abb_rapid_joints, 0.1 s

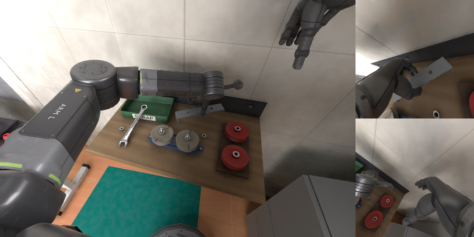R joints 116 36 -74 99 -99 100 -120, 473 -160 1264, 0 0 -100, 100 0 0, 96, tips 15 -12 123, 21 106 124, 4 106 125, -13 107 122, -28 104 102. L joints 90 15 -98 83 54 -86 100, 568 30 954, -1 0 -100, -89 -46 1, 36, tips 15 -20 124, 23 -71 125, 6 -71 126, -10 -42 56, -22 -42 51. Torso joints 323. Base. Head 14 46. Camera 82 -4 1416, 66 18 -73, 24 -97 -2
T_ROB_R: MoveAbsJ [116.1,36.4,-74.2,99.2,-99.0,100.4,-119.9], vmax, fine, tool0;
T_ROB_R: g_MoveTo 96.0;
T_ROB_R: Set_thumb [14.9,-12.0,123.1];
T_ROB_R: Set_index [21.1,105.7,124.2];
T_ROB_R: Set_middle [3.9,106.3,125.3];
T_ROB_R: Set_ring [-12.5,106.7,121.6];
T_ROB_R: Set_little [-28.2,104.4,102.2];
T_ROB_L: MoveAbsJ [90.2,14.5,-98.3,82.8,53.8,-85.6,100.1], vmax, fine, tool0;
T_ROB_L: g_MoveTo 35.9;
T_ROB_L: Set_thumb [14.6,-19.7,124.2];
T_ROB_L: Set_index [23.3,-70.6,125.2];
T_ROB_L: Set_middle [6.0,-70.5,125.5];
T_ROB_L: Set_ring [-10.4,-42.0,55.9];
T_ROB_L: Set_little [-22.0,-41.6,50.9];
Set_torso [322.6];
Set_base [0.0,0.0,0.0];
Set_head [14.0,45.9];

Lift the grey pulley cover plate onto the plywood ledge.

T_ROB_R: MoveAbsJ [116.1,36.5,-74.2,99.3,-99.0,100.4,-119.9], vmax, fine, tool0;
T_ROB_L: MoveAbsJ [87.6,14.0,-100.3,81.8,51.3,-83.1,101.9], vmax, fine, tool0;
T_ROB_L: g_MoveTo 20.8;
T_ROB_L: Set_thumb [15.9,-28.6,123.3];
T_ROB_L: Set_index [22.9,-66.2,124.3];
T_ROB_L: Set_middle [5.6,-65.2,123.5];
T_ROB_L: Set_ring [-10.2,-41.9,56.1];
T_ROB_L: Set_little [-21.5,-41.6,50.8];
